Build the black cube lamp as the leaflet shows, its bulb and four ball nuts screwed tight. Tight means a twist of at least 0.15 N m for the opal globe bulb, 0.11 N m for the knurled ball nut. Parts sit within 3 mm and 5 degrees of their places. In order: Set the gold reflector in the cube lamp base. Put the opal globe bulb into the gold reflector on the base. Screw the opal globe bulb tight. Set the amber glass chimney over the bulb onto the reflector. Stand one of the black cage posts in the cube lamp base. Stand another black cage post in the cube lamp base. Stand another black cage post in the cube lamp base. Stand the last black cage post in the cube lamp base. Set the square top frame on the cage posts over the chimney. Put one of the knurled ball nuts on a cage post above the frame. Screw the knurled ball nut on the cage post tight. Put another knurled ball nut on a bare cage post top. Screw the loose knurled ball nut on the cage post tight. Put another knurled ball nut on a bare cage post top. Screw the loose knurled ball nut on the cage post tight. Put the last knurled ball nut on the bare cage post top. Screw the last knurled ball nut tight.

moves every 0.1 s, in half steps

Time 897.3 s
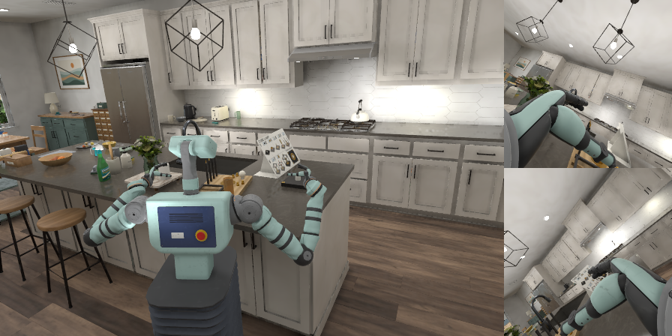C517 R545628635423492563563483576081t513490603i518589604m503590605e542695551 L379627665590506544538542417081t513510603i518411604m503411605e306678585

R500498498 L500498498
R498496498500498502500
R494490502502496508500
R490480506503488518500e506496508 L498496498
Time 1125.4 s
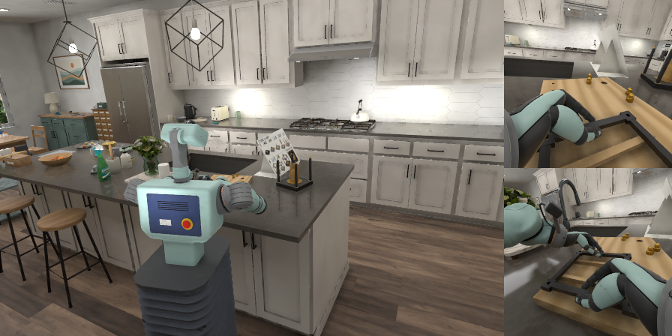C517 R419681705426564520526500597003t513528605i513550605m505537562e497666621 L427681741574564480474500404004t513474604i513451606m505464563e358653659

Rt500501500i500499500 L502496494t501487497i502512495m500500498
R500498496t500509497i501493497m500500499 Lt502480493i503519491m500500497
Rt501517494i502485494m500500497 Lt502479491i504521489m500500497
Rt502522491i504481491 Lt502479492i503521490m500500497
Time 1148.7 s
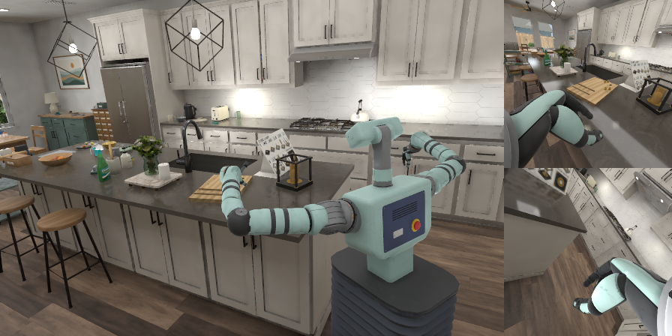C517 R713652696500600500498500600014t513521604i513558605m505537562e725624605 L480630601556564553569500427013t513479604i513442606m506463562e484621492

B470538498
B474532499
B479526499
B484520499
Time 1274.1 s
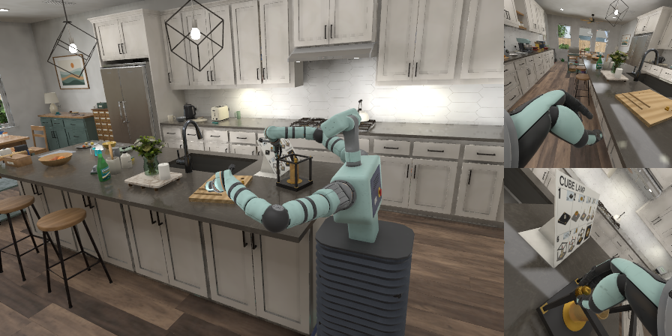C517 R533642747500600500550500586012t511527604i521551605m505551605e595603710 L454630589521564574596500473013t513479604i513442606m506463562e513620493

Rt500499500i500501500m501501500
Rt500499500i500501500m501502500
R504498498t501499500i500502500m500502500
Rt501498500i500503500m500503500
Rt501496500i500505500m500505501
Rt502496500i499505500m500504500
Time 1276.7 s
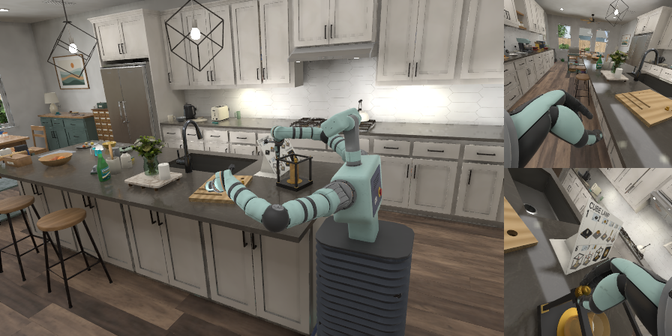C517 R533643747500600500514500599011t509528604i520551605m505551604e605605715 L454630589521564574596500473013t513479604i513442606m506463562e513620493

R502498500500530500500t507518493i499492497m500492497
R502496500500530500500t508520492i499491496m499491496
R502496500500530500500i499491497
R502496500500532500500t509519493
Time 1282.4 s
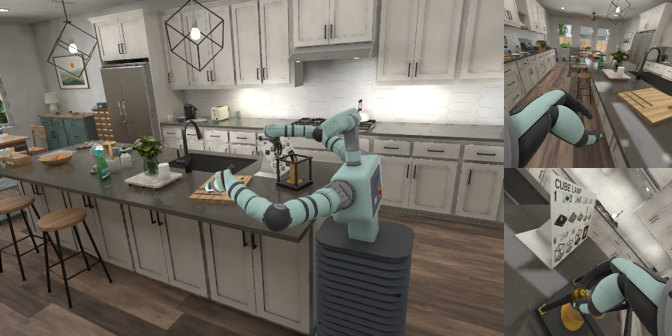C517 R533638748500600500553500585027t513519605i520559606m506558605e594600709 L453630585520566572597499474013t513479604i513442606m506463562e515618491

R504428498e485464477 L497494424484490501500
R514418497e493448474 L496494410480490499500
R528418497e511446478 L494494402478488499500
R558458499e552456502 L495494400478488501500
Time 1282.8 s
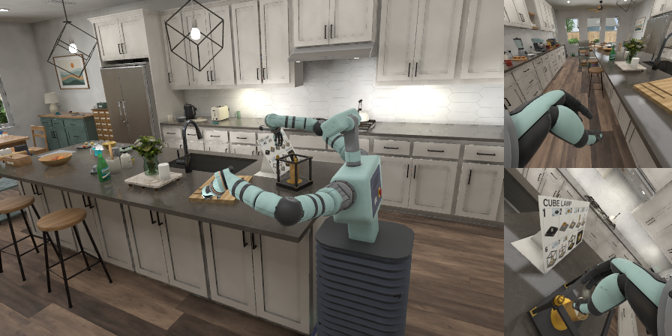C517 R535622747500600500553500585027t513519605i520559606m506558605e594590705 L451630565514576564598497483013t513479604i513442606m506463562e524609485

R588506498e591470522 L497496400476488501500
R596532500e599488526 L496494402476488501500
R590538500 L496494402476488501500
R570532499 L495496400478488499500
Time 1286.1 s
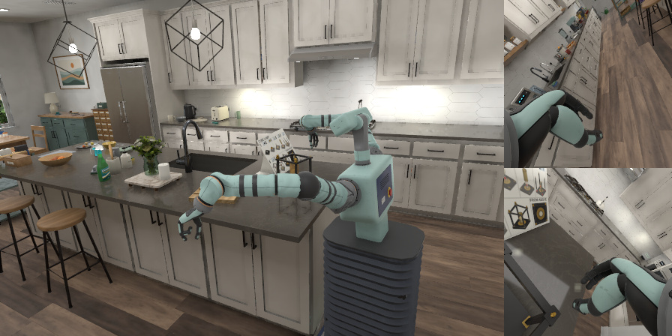C517 R597630753501600500564499577027t513519605i520559606m506558605e648587710 L441632496500600500599500511013t513479604i513442606m506463562e539592492

B462477432
B460476428
B460475427
B461476429
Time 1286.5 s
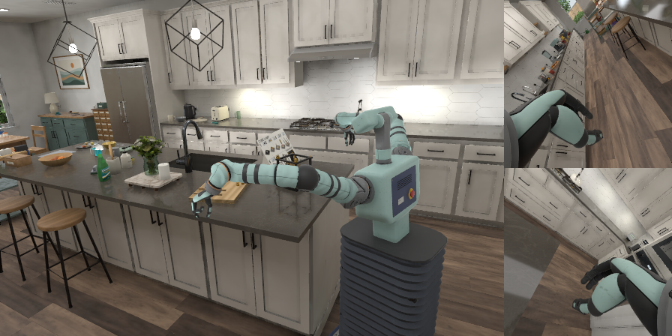C517 R654630752500600500579500561027t513519605i520559606m506558605e693587700 L446632535500600500599500490013t513479604i513442606m506463562e540593510

B463478433
B467480441
B473483451
B480487463
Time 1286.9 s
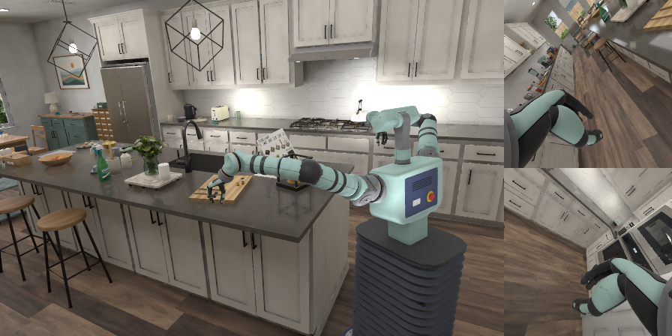C517 R698630743500600500588500547027t513519605i520559606m506558605e729587684 L456631564499600500596500473013t513479604i513442606m506463562e544593525

L494504500 B488492476
B495496489
B501500493
B505503485
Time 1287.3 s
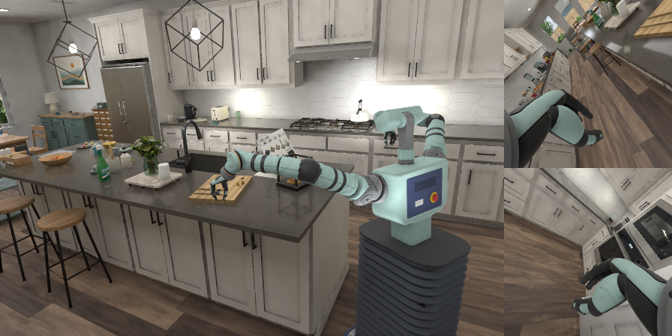C517 R706630741500600500590500543027t513519605i520559606m506558605e737587679 L457632572500600500595500469013t513479604i513442606m506463562e544593530

B509506473
B512507462
B515508451
B518510442
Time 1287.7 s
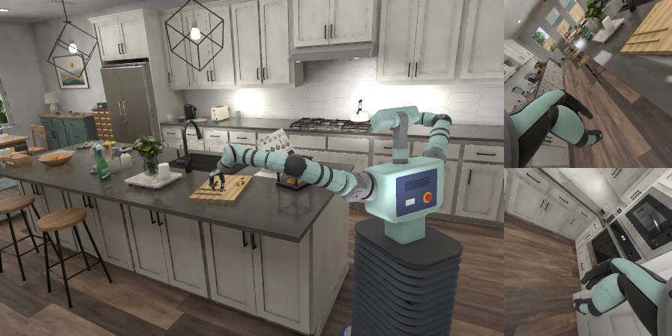C517 R721630737501600500595499531027t513519605i520559606m506558605e744587673 L452632602500600500590500457013t513479604i513442606m506463562e535593546

B520511435
B522512429
B523512425
B524512423
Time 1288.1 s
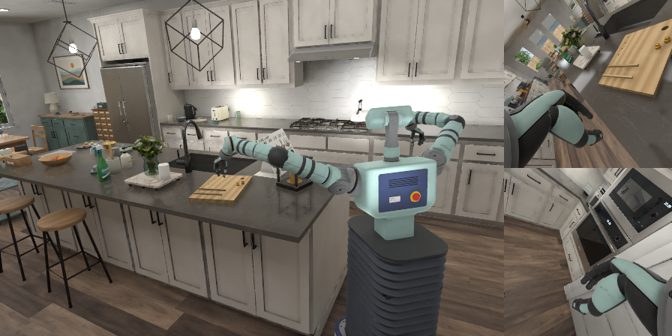C517 R745630728501600500600499510027t513519605i520559606m506558605e753587660 L453633654500600500579500438013t513479604i513442606m506463562e523593580

B524513423
B523513425
B522511428
B521510433
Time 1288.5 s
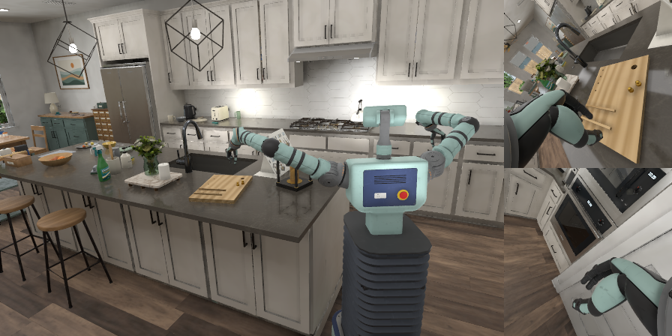C517 R767630712501600500599499487027t513519605i520559606m506558605e760587643 L467632705500600500563500422013t513479604i513442606m506463562e518593618

B518510440
B515509449
B513507459
B510505469
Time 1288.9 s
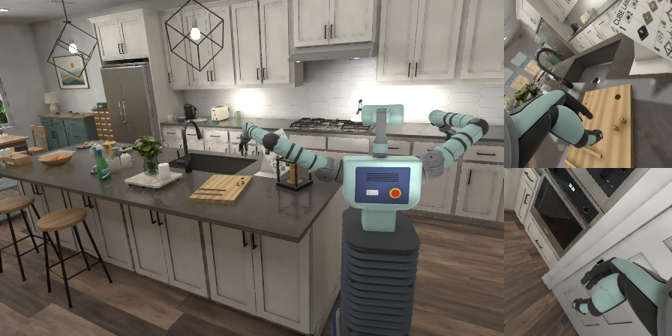C517 R780630700500600500596500473027t513519605i520559606m506558605e763587631 L481632737500600500551500414013t513479604i513442606m506463562e520593645

B506503480
hold
hold
hold
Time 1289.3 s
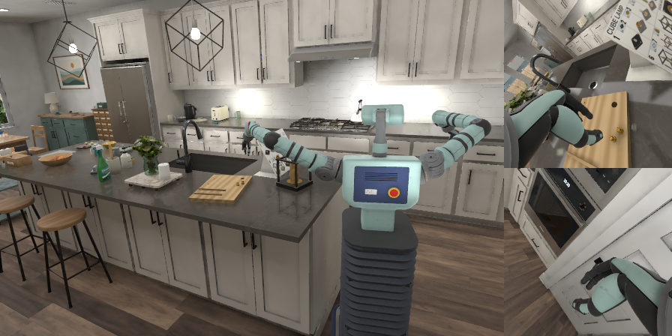C517 R782630697500600500596500471027t513519605i520559606m506558605e764587629 L484632741500600500549500413013t513479604i513442606m506463562e521593651

hold
hold
hold
hold
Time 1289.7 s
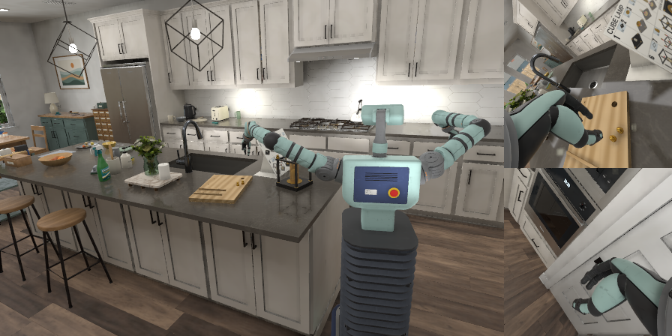C517 R782630697500600500596499471027t513519605i520559606m506558605e763587629 L484632741500600500549500413013t513479604i513442606m506463562e521593651

hold
hold
Lt500501501i500499500m500500501
Lt500508501i500491501m499500510
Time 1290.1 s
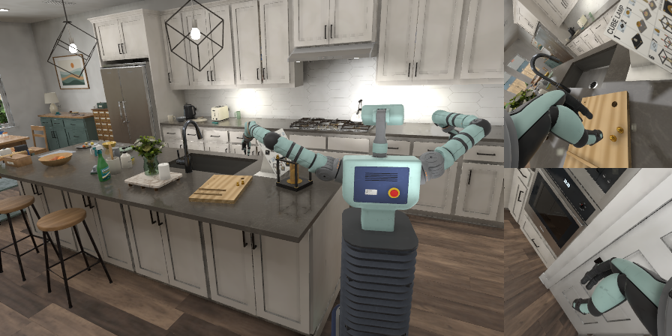C517 R782630697500600500596500471027t513519605i520559606m506558605e763587629 L484632741500600500549500413014t513479605i513441606m506463563e521593651

Lt500519501i501482501m498491527
Lt500526499i504475499m498465539
Lt500524498i505478498m500455532
Li506486497m502459515
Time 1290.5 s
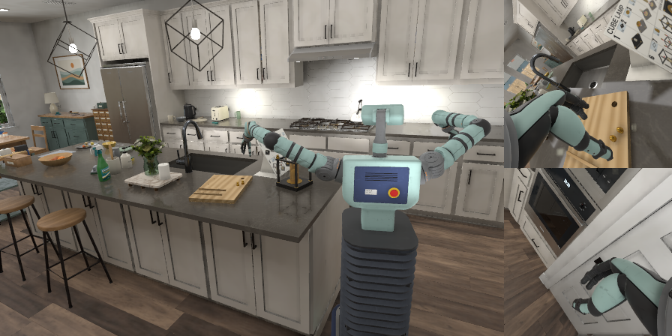C517 R782630697500600500596499471027t513519605i520559606m506558605e763587629 L484632741500600500549500413073t513506604i517414605m504428605e521593651

Lm502476502
Lm501488499
hold
Lt500501500
hold
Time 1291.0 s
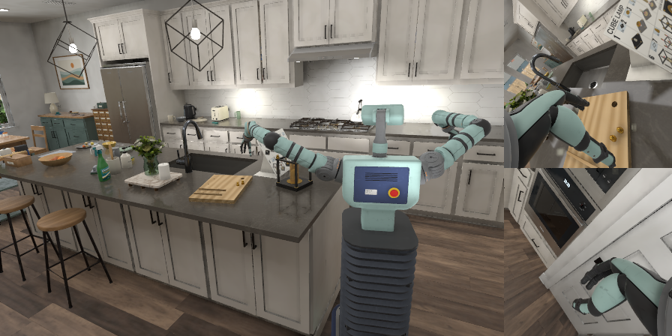C517 R782630697500600500596500471027t513519605i520559606m506558605e763587629 L484632741500600500549500413081t513510603i520414605m505410605e521593651

L498506500500498500500t500491501i500504500m500506500
L490520508500494500500t500488501i500510500m500512500
L481538517500492500500t500488501m500512500
L473554525500488500500t500491500i500505498m500512500
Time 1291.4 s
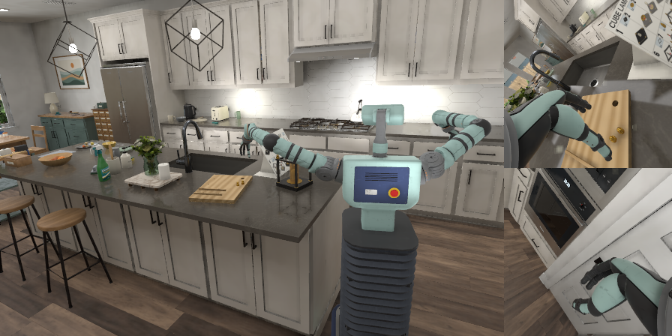C517 R782630697500600500596500471027t513519605i520559606m506558605e763587629 L482637743500600500552500415066t512500605i520424606m505421605e519597654

L469568531500484500500t500495499i500507499m500512500
L467578533502482502500t500497498i500511500m500512500
L473586527502482502500t500492499i500513500m500512500
L483592513500482502500t500489500i500511500m500505500
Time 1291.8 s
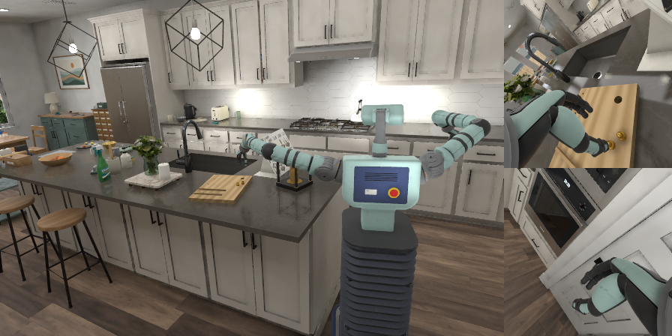C517 R782630697500600500596499471027t513519605i520559606m506558605e763587629 L475655750501600500562499422046t513493604i520434605m505435605e518611663

L494588504500484502500t500488500i500505500m500505500
L500576498502486502500t500498500m500502500
L502560496502490502500t501492499i500505499m500507499
L502544496t500498500i500501500m500502500
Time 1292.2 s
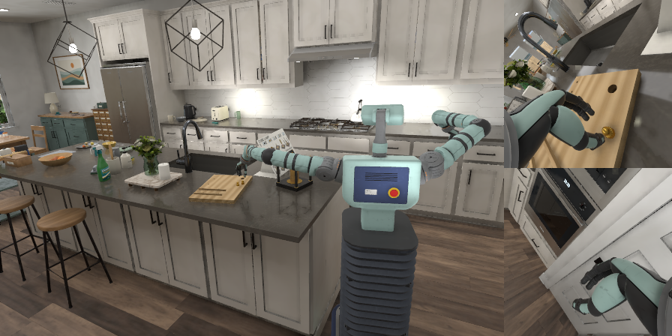C517 R782630697500600500596500471027t513519605i520559606m506558605e763587629 L474672751500600500570500429031t513484604i520440605m505440605e517618666

L502526498t500495499i500503499m500502499
L500508498t500500501i500498500m500498500
hold
hold
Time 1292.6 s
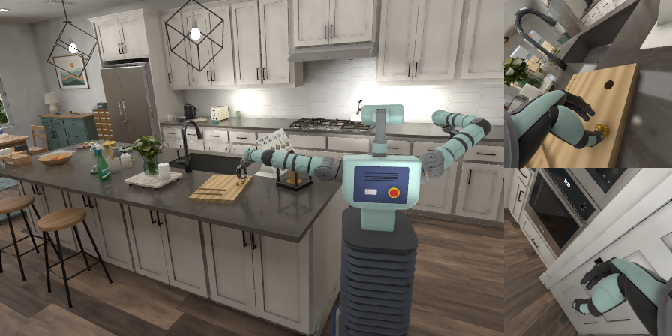C517 R782630697500600500596499471027t513519605i520559606m506558605e763587629 L474676751500600500570500429028t513481605i520441605m505441605e517620666

hold
hold
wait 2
L502512494
L502528492
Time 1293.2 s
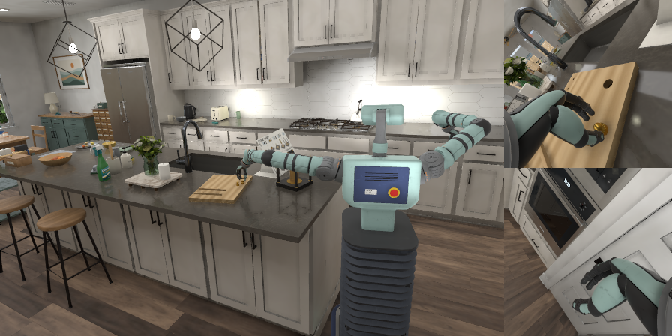C517 R782630697500600500596500471027t513519605i520559606m506558605e763587629 L474678751500600500570500429028t513481605i520440605m505440605e517620666

L502530494
L502524496
L502512496
hold
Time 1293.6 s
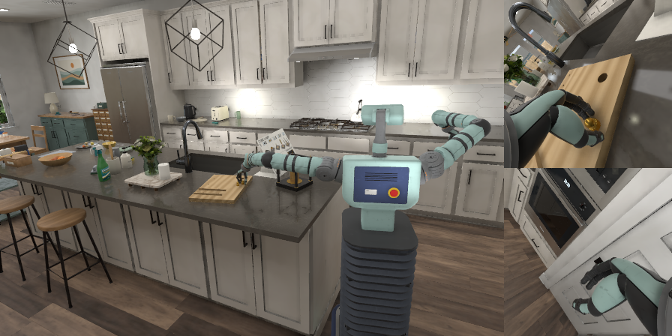C517 R782630697500600500596499471027t513519605i520559606m506558605e763587629 L474683751500600500570500429028t513481605i520440605m505440605e517622666

L502496498
Lt500495499i500501500m500502500
Lt500493499i500504500m500504500
hold
Lt500496500i500504500m500504500
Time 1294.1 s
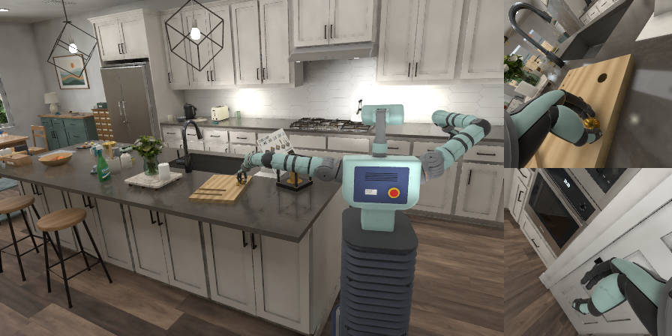C517 R782630697500600500596499471027t513519605i520559606m506558605e763587629 L474683751500600500570500429019t513475604i520444605m505444605e517622666

Li500504500m500504500
Li500504500
Li500499500m501500500
Lt500494498i500500499m500501499
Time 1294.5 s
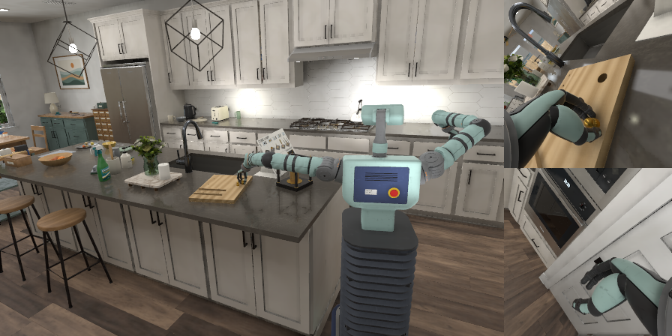C517 R782630697500600500596499471027t513519605i520559606m506558605e763587629 L474683751500600500570500429016t513475605i520446605m506446605e517622666

Lt501490497i499502499m500503499
hold
Li499504499m500505498
hold
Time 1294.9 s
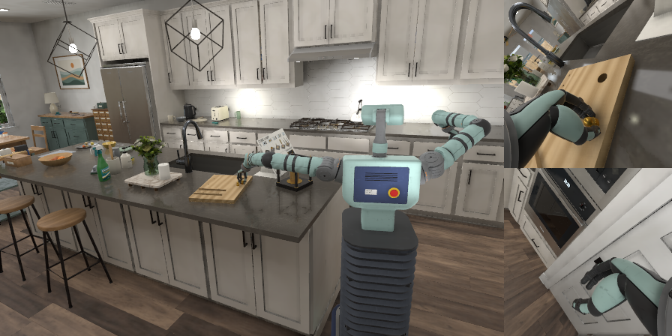C517 R782630697500600500596499471027t513519605i520559606m506558605e763587629 L474683751500600500570500429013t513472604i519446605m506446605e517622666

Lt500493498
Li500504499
hold
L500494496
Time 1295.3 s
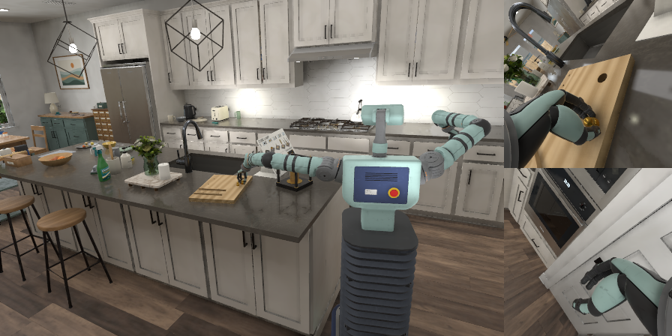C517 R782630697500600500596499471027t513519605i520559606m506558605e763587629 L474683751500600500570500429013t513472604i520447604m506446605e517622666

L500480496t500496499i500502500m499503499
L502464498
L502450498
L502440496t500495498m500504499
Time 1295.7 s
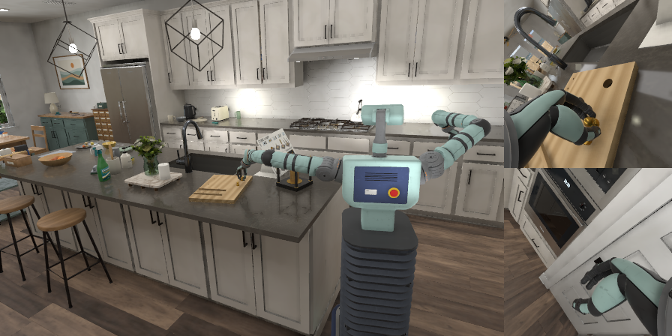C517 R782630697500600500596499471027t513519605i520559606m506558605e763587629 L474676751500600500570501429014t513473604i520446605m505446605e517619665

L502420496500496500500
L510406498500492500500
L536410506500490500500
L563424513500490500500
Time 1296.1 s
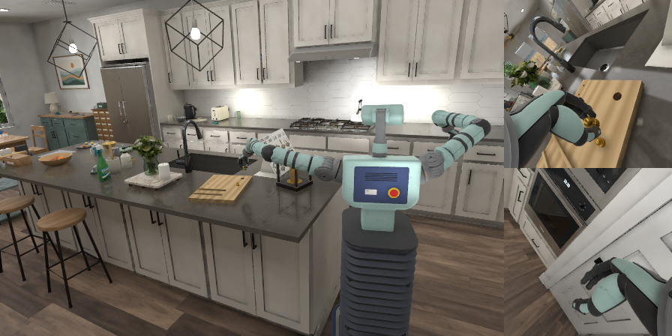C517 R782630697501600500596499471027t513519605i520559606m506558605e763587629 L480658752499600500574501433014t513473604i520447605m505446605e518612664

L585442520500492500500t500493498i499503499
L597458524498492498500t500492498m500505498
L601466525500492498500t501491498i500504499
L603468525500492500500
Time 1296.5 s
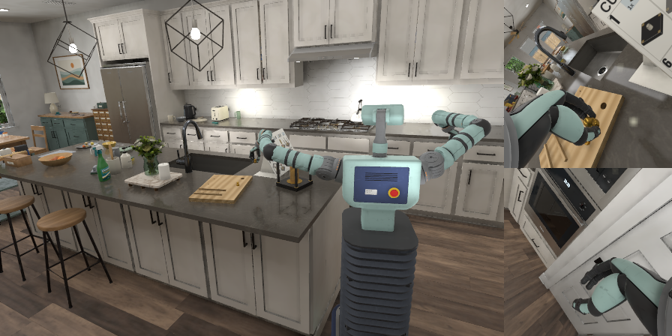C517 R782630697500600500596499471027t513519605i520559606m506558605e763587629 L500649757500600500579500438013t513472604i520447605m505446605e519611667

L603468525500492500500
L603468525500492498500
L603466525500492500500
L603466525500492500500
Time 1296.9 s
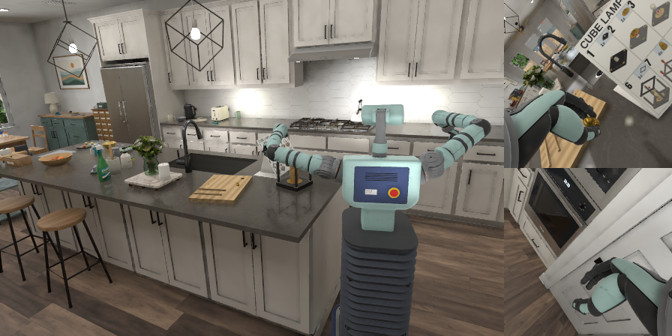C517 R782630697501600500596499471027t513519605i520559606m506558605e763587629 L523643764500600500582501443013t513472604i520447605m505446605e524615677

L603468523498492500500
L603468523498492500500
L601468523500492500500
L599468522500492500500
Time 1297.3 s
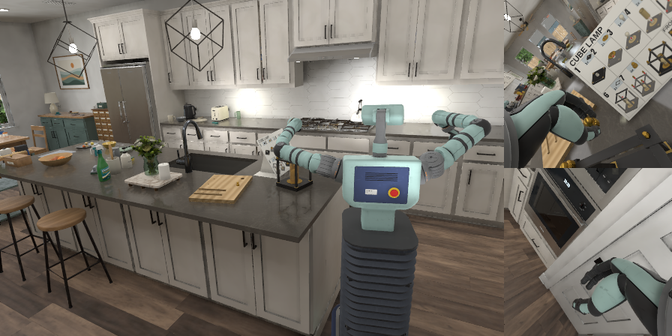C517 R782630697500600500596499471027t513519605i520559606m506558605e763587629 L545636769500600500586500449013t513472604i520447605m505446605e534616690

L589470520500494500500
L573478515500494500500
L548498508
L524514503
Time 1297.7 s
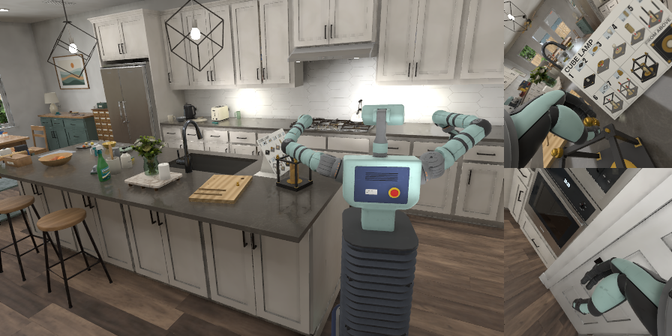C517 R782630697500600500596500471027t513519605i520559606m506558605e763587629 L559634773499600500588500452013t513472604i520447605m505446605e545614699

L506514500t500493498i499503499
L498504498t500495499i499502500m500504499
hold
L500496496
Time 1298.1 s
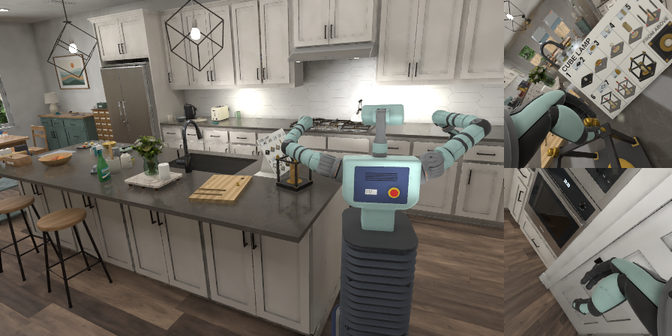C517 R782630697500600500596500471027t513519605i520559606m506558605e764587629 L559636773500600500588500452013t513473604i520447605m505446605e546615699

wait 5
L498496496
hold
hold
hold
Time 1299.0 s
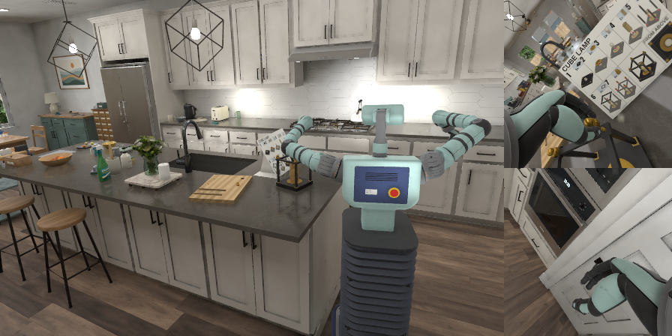C517 R782630697500600500596500471027t513519605i520559606m506558605e764587629 L559636773500600500588500452013t513473604i520447605m505447605e545615699

L498500496
L500502494
L500504494
L500506496t501495499i500502499
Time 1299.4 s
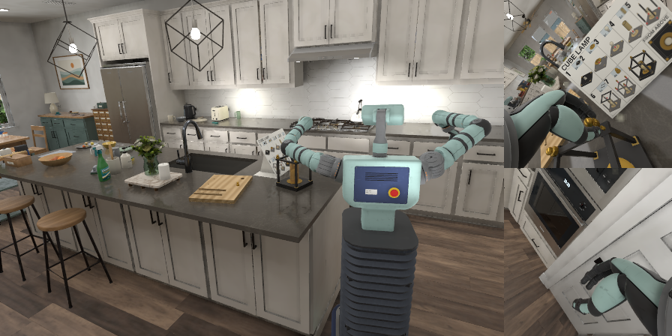C517 R782630697500600500596500471027t513519605i520559606m506558605e764587629 L559637773500600500588500452013t513473604i520447605m505447605e545616698

L500506498
L502506498
L500508496
L500508496t500493498i499503499
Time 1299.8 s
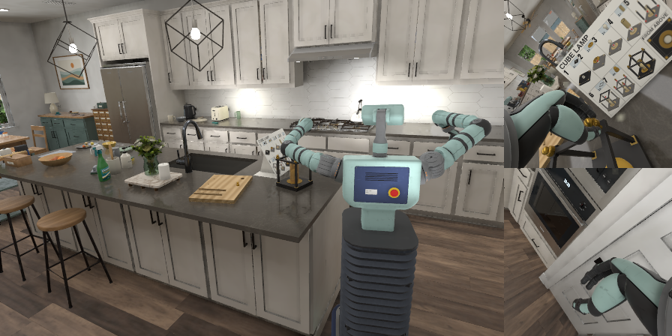C517 R782630697500600500596500471027t513519605i520559606m506558605e763587629 L559639773500600500588500452014t513473605i520448605m505447605e544617698

L500506496
L500504498
L500506498
L500506496m500504498
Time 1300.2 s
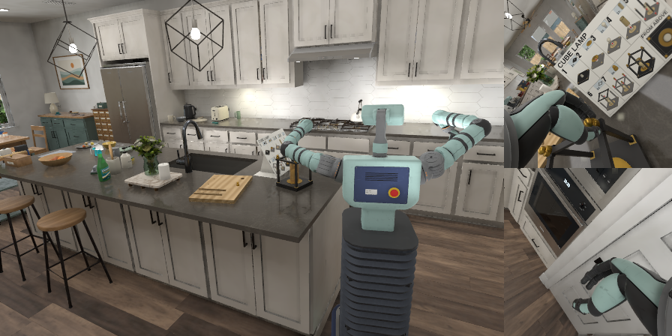C517 R782630697500600500596500471027t513519605i520559606m506558605e764587629 L559641773500600500588500452013t513473604i520448605m505447605e544618698

L498504496
hold
hold
L500498498500510500500t501491497i500503499m499505498
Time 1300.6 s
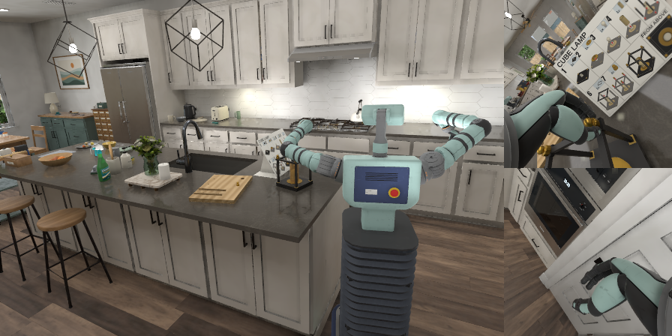C517 R782630697500600500596500471027t513519605i520559606m506558605e764587629 L559642773500600500587500451013t513473604i519448605m506447605e544618698

L500498498500526500500t501492498m499504499
L498498496500554498500
L498498496500580498500t500492498
L498498496500594500500t499491497i499504499m500505498
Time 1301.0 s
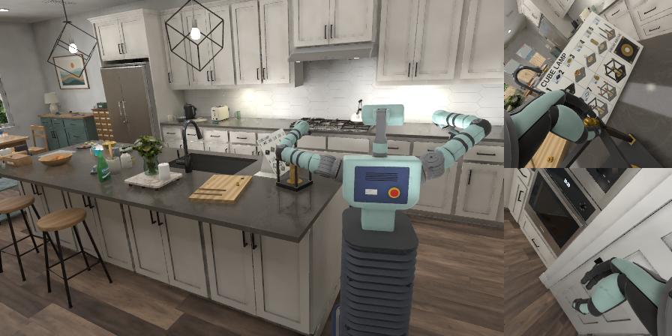C517 R782630697500600500596500471027t513519605i520559606m506558605e763587629 L559642773500600499556499417013t514473604i520447605m505447605e537621693

L498498496500596500500t499489497i499505499
L498498498500596498500m500506498
L500498498500596498500
L498498498502596498500
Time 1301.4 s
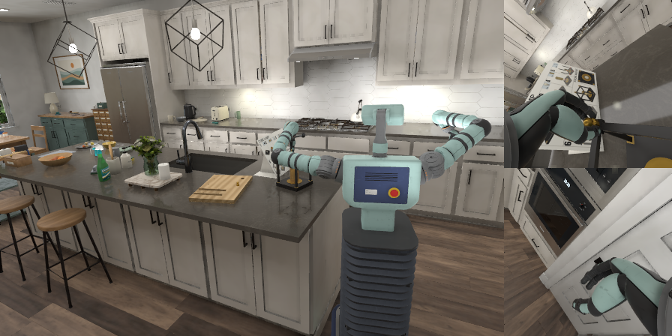C517 R782630697500600500596500471027t513519605i520559606m506558605e763587629 L559642772499600499486499401012t514473604i520448605m505447605e530624686

L498498498500596498500
L498498498500594498500t499492497i500503499m500504498
L500498500500594498500t499493498m500504499
L500498500500594500500
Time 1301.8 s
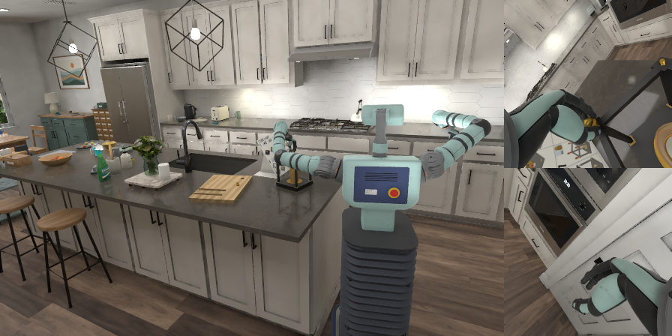C517 R782630697500600500596500471027t513519605i520559606m506558605e763587629 L559642773501600500425500434013t513473604i520448605m505447605e535628692

L500498498502590502500t499495498i500502499m500503499
L502498498502562502500t500498500i500501500m500501500
L502498498500530502500t500500499i500499500m500499500
L500496496498500502500t500501500i500498500m500498500
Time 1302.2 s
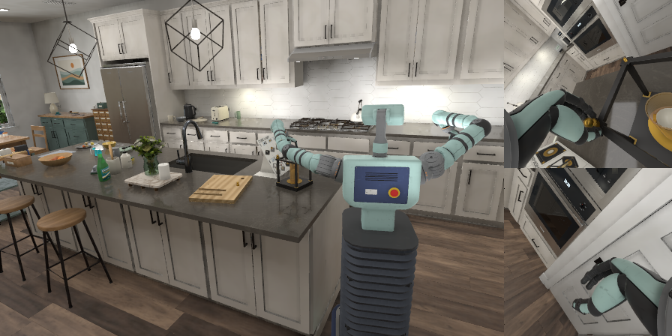C517 R782630697500600500596500471027t513519605i520559606m506558605e763587629 L559642773501600500406501467015t514475604i520447605m505447605e547623700

L500498494498476502500t500501500i500498500m500497500
L498498496500444502500t500502500i500497500m500497500
L498496496500416500500t500503500i500497500m500497500
L500496496502404498500t500503500
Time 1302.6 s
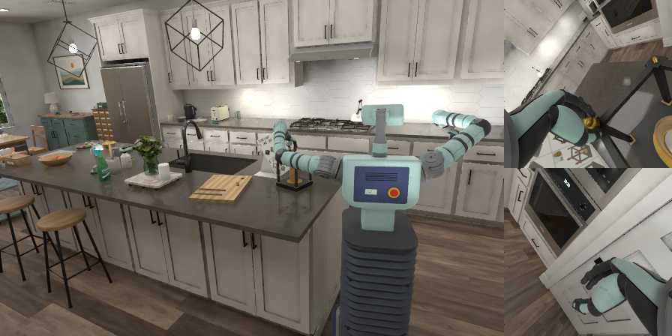C517 R782630697500600500596500471027t513519605i520559606m506558605e764587629 L559642773499600499432499427021t514477604i520444605m505443605e537627693

L502496496502402498500t499503500i500498500
L502496496500402500500m500499500
L502498498500402500500
L502498498502402500500
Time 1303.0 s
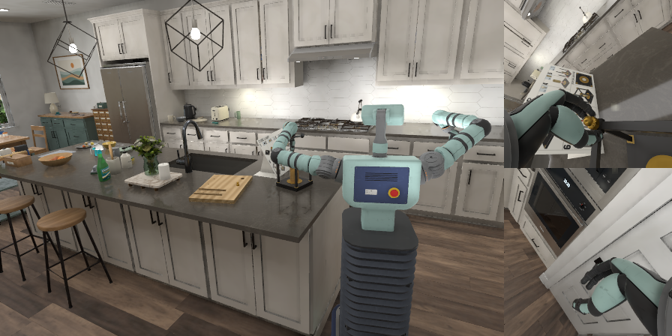C517 R782630697500600500596500471027t513519605i520559606m506558605e763587629 L559642772500600499499499400024t513479604i520443605m505442605e530623686

L502496498502402500500
L500494498502402500500
L500496498502402500500
L500496498500400500500
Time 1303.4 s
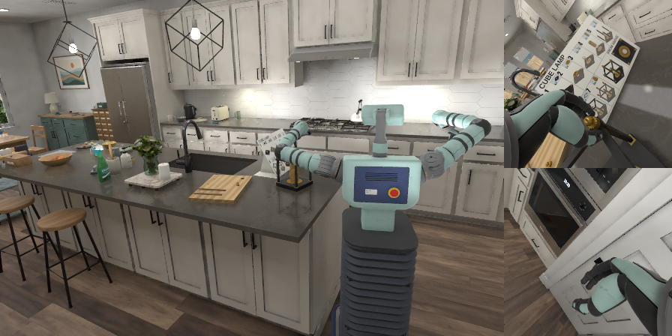C517 R782630697500600500596499471027t513519605i520559606m506558605e763587629 L559642773501600500567500426025t513480604i520442605m505442605e536619692

L502496498500400500500t500497500i500501500m501502500
L504496498500402502500t500494500i500503500m501505500
L502496498498408502500e580448542
L500494496500436502500i500503501m500504500
